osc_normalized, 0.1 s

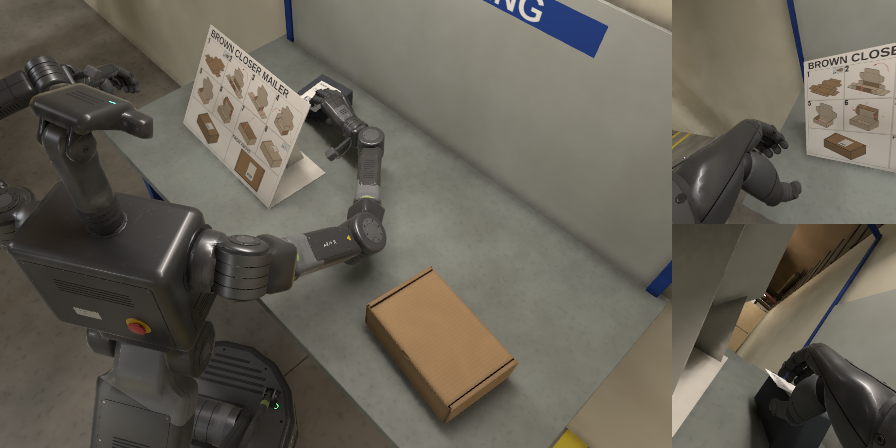R 686 -179 78, 51 60 -62, 40 47 79, 33, tips 15 23 125, 21 71 126, 4 71 125, -12 72 122, -27 74 109. L 498 262 189, 18 -35 -92, -98 -6 -17, 51, tips 15 -14 125, 21 -79 125, 4 -79 125, -12 -80 122, -27 -81 110. Base. Camera -432 -503 1107, 58 14 -80, 24 -97 0

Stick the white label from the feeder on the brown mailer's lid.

[0.035, 0.014, 0.002, 0.000, 0.000, 0.000, 0.30, 0.000, 0.000, 0.000, 0.000, 0.000, 0.000, 0.000, 0.000, 0.000, 0.000, 0.000, 0.000, 0.000, 0.000, 0.000, 0.000, 0.000, 0.000, 0.000, 0.000, 0.000, -0.06, 0.000, 0.000, 0.000, 0.000, 0.000, 0.000, 0.000, 0.000, 0.000, 0.000, 0.000, 0.000, 0.000, 0.000, 0.000, 0.000, 0.000, 0.000]
